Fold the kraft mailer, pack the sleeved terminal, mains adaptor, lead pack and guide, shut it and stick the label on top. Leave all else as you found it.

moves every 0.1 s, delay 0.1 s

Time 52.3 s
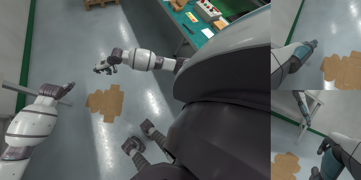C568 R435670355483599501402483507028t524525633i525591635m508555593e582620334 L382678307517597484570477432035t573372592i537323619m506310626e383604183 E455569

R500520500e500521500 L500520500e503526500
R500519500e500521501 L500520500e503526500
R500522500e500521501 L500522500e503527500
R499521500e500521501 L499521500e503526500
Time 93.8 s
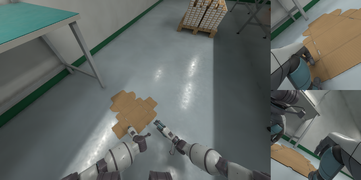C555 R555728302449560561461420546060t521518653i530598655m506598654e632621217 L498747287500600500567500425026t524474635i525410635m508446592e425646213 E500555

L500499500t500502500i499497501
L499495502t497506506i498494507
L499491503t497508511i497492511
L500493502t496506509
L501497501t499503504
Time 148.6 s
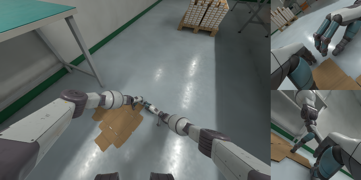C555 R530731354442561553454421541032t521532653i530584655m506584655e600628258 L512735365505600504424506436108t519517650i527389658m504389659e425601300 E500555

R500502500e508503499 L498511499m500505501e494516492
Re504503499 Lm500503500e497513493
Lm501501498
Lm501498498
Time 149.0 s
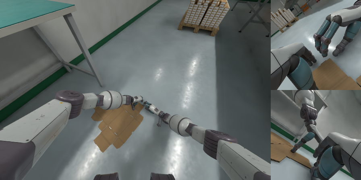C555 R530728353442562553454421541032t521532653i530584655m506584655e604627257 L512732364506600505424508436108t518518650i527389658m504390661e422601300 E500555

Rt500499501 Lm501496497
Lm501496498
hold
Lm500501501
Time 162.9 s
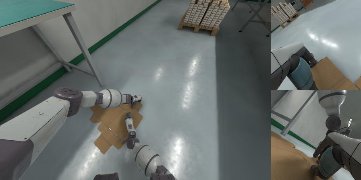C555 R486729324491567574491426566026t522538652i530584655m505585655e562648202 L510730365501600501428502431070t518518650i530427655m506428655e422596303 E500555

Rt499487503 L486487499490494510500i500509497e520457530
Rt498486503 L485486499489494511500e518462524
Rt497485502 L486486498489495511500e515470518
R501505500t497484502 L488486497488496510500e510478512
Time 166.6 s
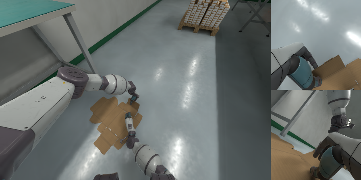C555 R485727325490566574492425566032t522532652i530584655m505585655e562648202 L496719361471588461447452430016t521469652i525418653m508447599e431579315 E500555

Li500501499m500501496
Rt494475502 Lm500501496
Lm500501496
Rt494476502 Lm500500496
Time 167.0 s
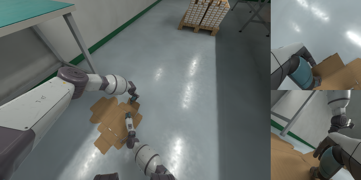C555 R485727325490566574492425566032t522532652i530584655m505585655e562648202 L496719361471587461447452430012t522466651i525422651m508445591e431579315 E500555

Lm500500496
Lm500500496
Lm500500496
Lm500500496
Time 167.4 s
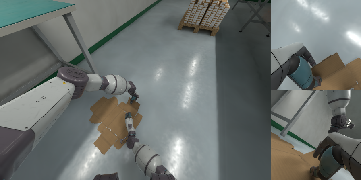C555 R485727325490566574492425566032t522533653i530584655m505585655e562648202 L496719361471588461447452430012t522466651i525422651m508445587e431579315 E500555

Lt502495498m500500496
Lm500500496
hold
Lm500500497
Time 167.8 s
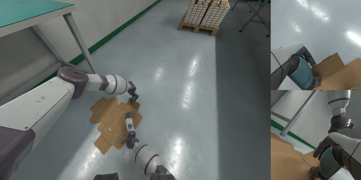C555 R485727325490566574492425566032t522533653i530584655m505585655e562648202 L496719361471588461447452430013t522466651i525422651m508444582e431579315 E500555

Rt494476501 Lt501495499m501500497
hold
hold
Lm500501498
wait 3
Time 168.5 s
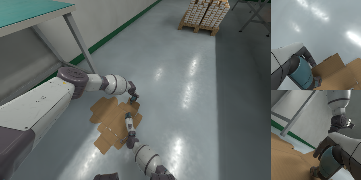C555 R485727325490566574492425566032t522533653i530584655m505585655e562648202 L496719361471587461447452430014t522467651i524422651m509444580e431579315 E500555

hold
hold
hold
hold
Rt494476500
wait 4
Rt494476502
hold
hold
Rt494477502
hold
hold
hold
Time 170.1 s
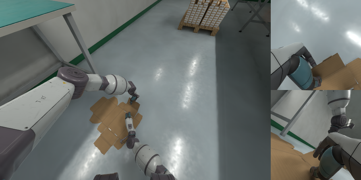C555 R485727325490566574492425566032t521533653i530584655m505585655e562648202 L496719361471587461447452430014t522467651i524422651m509444580e431579315 E500555

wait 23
Rt495476502
hold
hold
hold
hold
Rt495476501
hold
hold
hold
hold
hold
hold
Rt495475500
hold
hold
hold
hold
Rt494476502
hold
hold
hold
hold
Rt494477502
hold
hold
hold
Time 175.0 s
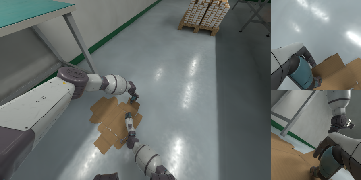C555 R485727325490566574492425566031t522533653i530584655m505585655e562648202 L496719361471587461447452430014t522467651i524422651m509444580e431579315 E500555

hold
Rt495476501
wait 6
Rt495475501
hold
hold
hold
Rt495475500
hold
hold
hold
Rt494476502
hold
Lt501509501i503506501m500500499
Lt503523501i504512496m500500499
Rt494477502 Lt505521501i503512496m500500501
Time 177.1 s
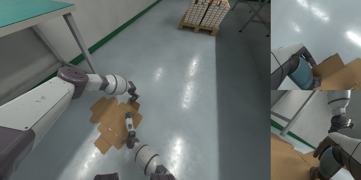C555 R485727325490566574492425566032t522532652i530584655m505585655e562648202 L496719361471588461447452430014t522468651i525423651m509444580e431579315 E500555

Lt502516500i502512495m500500501
Lt498503500i501512494
Lt497497500i501511494
Lt497495500i500511493
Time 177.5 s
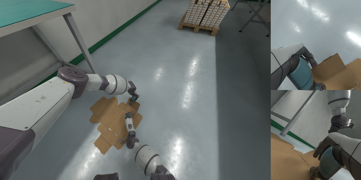C555 R485727325490566574492425566032t522533653i530584655m505585655e562648202 L496719361471588462447452430028t525490652i529440646m509444580e431579315 E500555

Lt499496500i500511493
Li500508493
Li501507494
Li499507493
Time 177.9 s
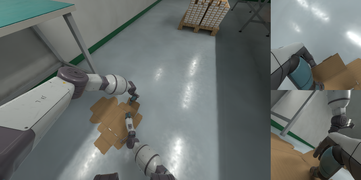C555 R485727325490566574492425566032t521533653i530584655m505585655e562648202 L496719361471588462447452430016t523485652i529452637m509444580e431579315 E500555

Li499507493
Li499506494
hold
Li500502498
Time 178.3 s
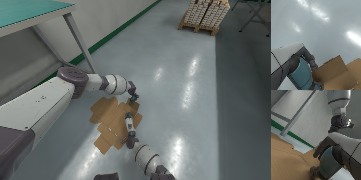C555 R485727325490566574492425566032t521533653i530584655m505585655e562648202 L496719361471588462447452430012t523484652i529460630m509444580e431579315 E500555

Rt495476501 Lt500501500
Lt500513501
Lt501513501
Lt501511500
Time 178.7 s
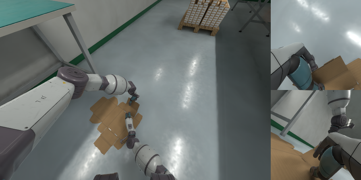C555 R485727325490566574492425566032t522533653i530584655m505585655e562648202 L496719361471588462447452430019t523491653i529460629m509444580e431579315 E500555

Lt499506500
Lt499504500
hold
Lt499502500
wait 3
L502496504494500505500e513507499
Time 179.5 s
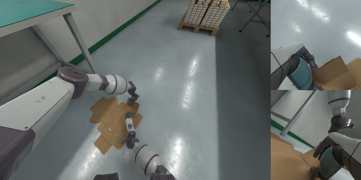C555 R485727325490566574492425566032t522533653i530584655m505585655e562648202 L496719361471588462447452430029t521502653i529460629m509444580e431579315 E500555

L504492506488500509500e526513497
L504494503490500507500t500502500i500501498e522511498
Li499503497
Lt500501500i499503496
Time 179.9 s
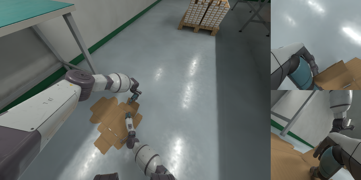C555 R485727325490566574492425566032t522533653i530584655m505585655e562648202 L497716362464580452452440436030t521503653i528461628m509444580e438583314 E500555

Lt500499500
hold
Li500501499m499503502
Rt494476501 Lm499500506
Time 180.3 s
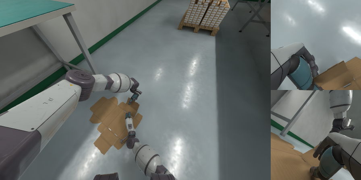C555 R485727325490566574492425566032t522533653i530584655m505585655e562648202 L497716362464580452452440436029t521502653i528463625m509444580e439583314 E500555

Lt500503500m499500507
Lm500499507
Lt500501500m500500506
Lt500499500m500500505
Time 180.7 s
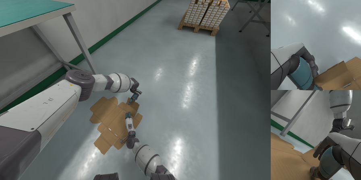C555 R485727325490566574492425566032t522533653i530584655m505585655e562648202 L497716362464580452452440436030t521505653i528463625m508445589e439583314 E500555

Lt500497500m500501504
Lt500499500m500502504
Lt500504499m500502503
Lt500504499m500502503
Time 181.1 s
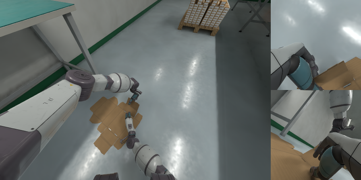C555 R485727325490566574492425566032t522533653i530584655m505585655e562648202 L497716362464580452452440436028t521503653i528463625m508446594e439583314 E500555

Lt500501500m500502504
Lt500497501
Lt500496501m500501504
Lm500504501
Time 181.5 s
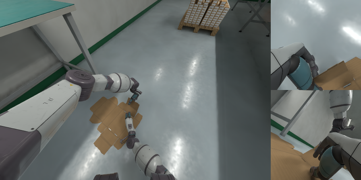C555 R485727325490566574492425566032t522533653i530584655m505585655e562648202 L497716362464580452452440436028t521504653i528463625m508449599e439583314 E500555

Lm500499506
Lm500498507
Lt500504499m500498507
Lt500503499m500500505
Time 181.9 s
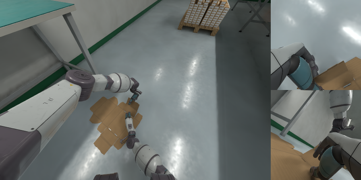C555 R485727325490566574492425566032t522533653i530584655m505585655e562648202 L497716362464580452452440436026t521502654i528463625m508448606e439583314 E500555

Lt500501500m500500504
Lt500497500m500500504
Lm500500504
Lt500499500m500501504
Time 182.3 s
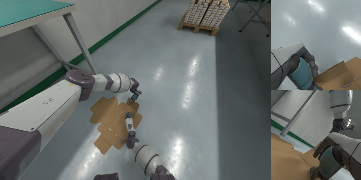C555 R485727325490566574492425566032t522533653i530584655m505585655e562648202 L497716362464580452452440436027t521503653i528463625m508449611e439583314 E500555

Lt500502500m500501504
Lm500501504
Lt500501500i499502498m500500504
Lt500499500i499502497m500500504
Lt500498500i499502497m500500504
L499503499503500498500t500499500i499502496m500500504
L498505498506500495500t499503500i498503496m500500504
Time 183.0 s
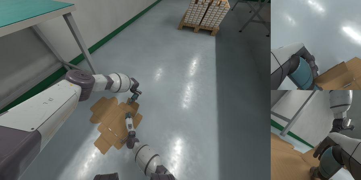C555 R485727325490566574492425566032t522533653i530584655m505585655e562648202 L497716362464580452452440436026t521503653i527464623m508450620e439583314 E500555

L496506497508500494500t499503500m500499504
L497506497507500494500t500501500m500499504
Rt495476501 L498505497504500496500i500501499m499499504
Lt501497500m499499504
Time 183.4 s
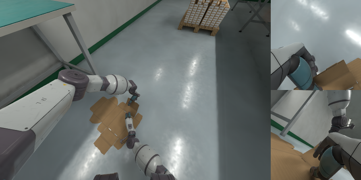C555 R485727325490566574492425566032t521533653i530584655m505585655e562648202 L497718362470587460448450431027t521505653i525467620m508449625e431582314 E500555

Lm500499504
Lt500498500m500499504
Lt500507498m500499504
Lt502508498m500499504
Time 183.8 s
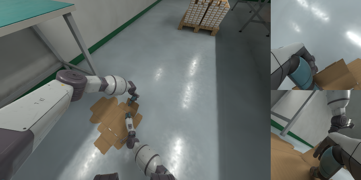C555 R485727325490566574492425566032t522533653i530584655m505585655e562648202 L496719361471587461447451430025t522502653i526467620m507448631e430582313 E500555

Lt502505499m500499504
L499501500t501499500m500499504
Lt499494501m500499504
Lt498494501m500499504
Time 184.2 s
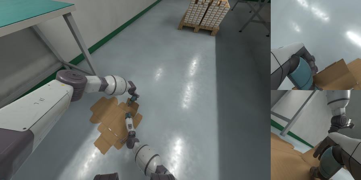C555 R485727325490566574492425566032t522533653i530584655m505585655e562648202 L496719361471587461447451430031t523508652i526467619m507446636e430582313 E500555

Lm500498504
Lm500498504
Li501498504m499494506
Li502495507m499494505
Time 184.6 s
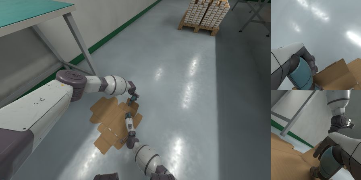C555 R485727325490566574492425566032t522533653i530584655m505585655e562648202 L496719361471587461447451430026t521502653i526467619m507444642e429582313 E500555

Lt500501500i503493509m499494505
Rt494477502 Li502492509m500496504
Li501494507m500497504
Lt500501500i500498503m500497503
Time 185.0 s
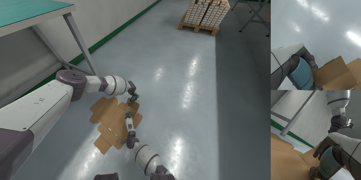C555 R485727325490566574492425566032t522533653i530584655m505585655e562648202 L496719361471587461447451430035t521503653i528458631m506437649e429582313 E500555

Li499504499m500497503
Li498506498m500497503
Rt495476501 Li498506498m500498503
Li498506498m499498502
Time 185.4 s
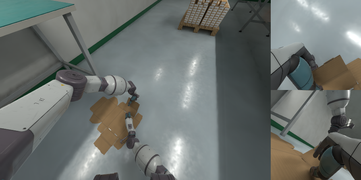C555 R485727325490566574492425566031t521533653i530584655m505585655e562648202 L496719361471587461447451430037t521504653i528460632m506433652e429582313 E500555

Lt500499500i499504499
Li501500502
Li502493507
Li501495505
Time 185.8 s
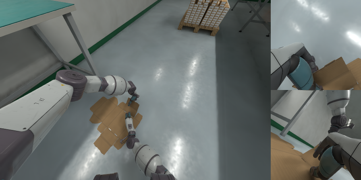C555 R485727325490566574492425566032t522533653i530584655m505585655e562648202 L496719361471587461447451430035t521503653i527464632m505432654e429582313 E500555

Li501495505
Li500498503
Li500499502
Li500501501
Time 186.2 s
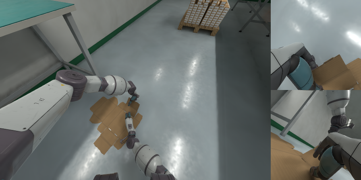C555 R485727325490566574492425566032t522533653i530584655m505585655e562648202 L496719361471587461447451430038t521503653i528458639m505432654e429582313 E500555

Li500503500
Rt495475500
Li500502500
Li500498502
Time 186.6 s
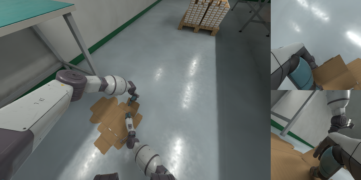C555 R485727325490566574492425566032t522533653i530584655m505585655e562648202 L496719361471587461447451430037t521503653i528459640m505432654e429582313 E500555

Li501494504
Li502491506
Li503490506
Rt495476502
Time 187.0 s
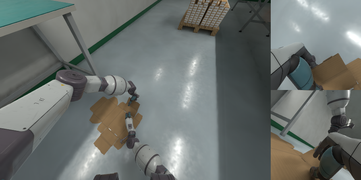C555 R485727325490566574492425566032t522532652i530584655m505585655e562648202 L496719361471587461447451430041t521503653i530452645m505432654e429582313 E500555

Rt494477502 Li500498502
Lt500474501i498505499
Lt496475501
Lt497473499i499506498
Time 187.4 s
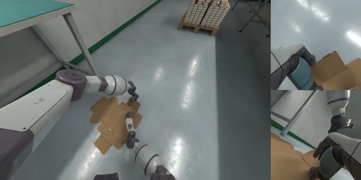C555 R485727325490566574492425566032t522533652i530584655m505585655e562648202 L496719361471587461447451430038t521498654i530448648m505432654e429582313 E500555

Lt501473496i500504499
Lt503474495i500501500
Lt504474493i501496502
Rt495477502 Lt504474492i502493503
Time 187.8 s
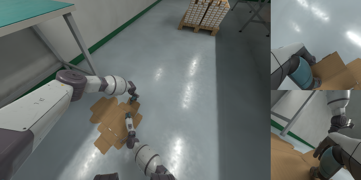C555 R485727325490566574492425566032t521533652i530584655m505585655e562648202 L496719361471587461447451430008t519469653i531450649m505432654e429582313 E500555

Lt503474491i500494503
Lt502478492i498500500
Li497506499
Li497506498
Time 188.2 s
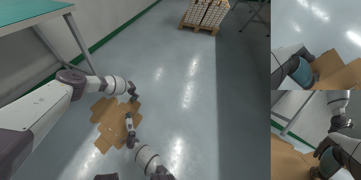C555 R485727325490566574492425566032t521533653i530584655m505585655e562648202 L496719361471587461447451430000t521453648i533435655m505432654e429582313 E500555

hold
L501501501
Rt495477501
hold
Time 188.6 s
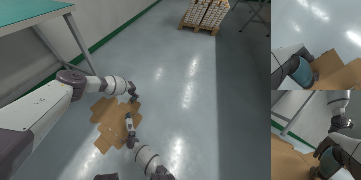C555 R485727325490566574492425566032t521533653i530584655m505585655e562648202 L496719361471587461447451430000t520451648i530434656m505431654e429582313 E500555

hold
R502489498
R504471496e511497478
R516469486
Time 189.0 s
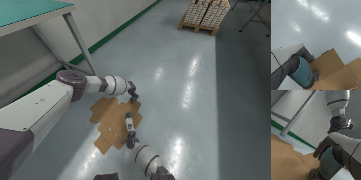C555 R486724324491567574492426567045t518519654i530584655m505585655e562648200 L496719361471587461447451430000t520451648i530434656m505431654e430582313 E500555

R530477477t502509500
R538484471t504518500
R538484471t504518499
R538485470e539486470
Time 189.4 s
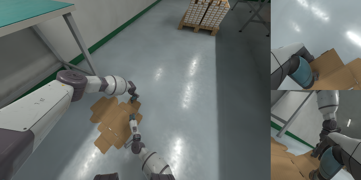C555 R498714315491567573491426567040t520524654i530584655m505585655e573645186 L496719361471587461447451430000t520451648i530434656m505431654e430582313 E500555

R538485470t501505499e540484473
R539485470
R539484471500501501500
R541484476498503501500
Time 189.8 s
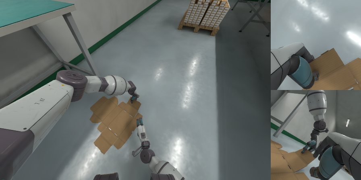C555 R514708302491567573491426567033t521531653i530584655m505585655e589638173 L496719361471587461447451430000t520451648i530434656m505431654e430582313 E500555

R543483483496505500500 L500499499
R544482486495506500500e517480468 L502492497501500500500
R545482486494507500500e516479469 L504485495502501499500
R544483486494507500500 L505480494
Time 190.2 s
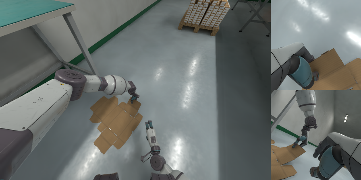C555 R532701294495572569496431572033t521532653i530584655m505585655e599629160 L497717360471588462447452430000t520451648i530434656m505431654e429581313 E500555

R544483486494507500500 L505480493501501499500e490483505
R544482486494507500500 L504480494501500499500e490482505
R544482486494507500500 L505480494501500499500
R544483486495507500500 L506479493501500499500
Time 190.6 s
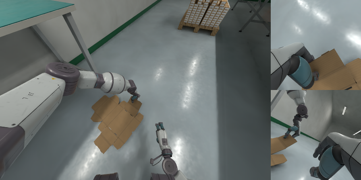C555 R551694288501578562504438578033t521532653i530584655m505585655e605620147 L498709358472589464446454429000t520450648i530434656m505431655e424574316 E500555

R545483486495507499500 L508479492501501499500
R545483486494507499500 L507479493501501499500t505488495i501507498m501502500
R544483486494507500500 L508479492501500499500t506489495m501503500e494485504
R544483487494507500500 L508479492501500499500t507489495i501506498m501504499e494485504
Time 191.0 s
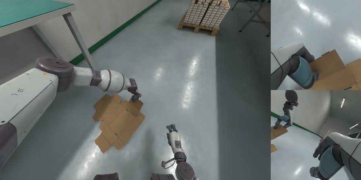C555 R570686282506583555511445582033t521532653i530584655m505585655e611609138 L502700355473590466445457429000t521450648i532434656m506430655e420568317 E500555

R542484487494506500500 L508479493501500499500i500507498m501505498e494486503
R527490492496504499500 L507480493501500498500t506489496i500507498m500506497e493488502
L507480493m500507496
L505488495
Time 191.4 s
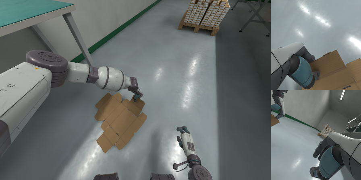C555 R585681277510587549517450585033t521532653i530584655m505585655e621598135 L505690351475591468444460428000t523451648i534434656m506431655e416561318 E500555

hold
L500500500
hold
hold
hold
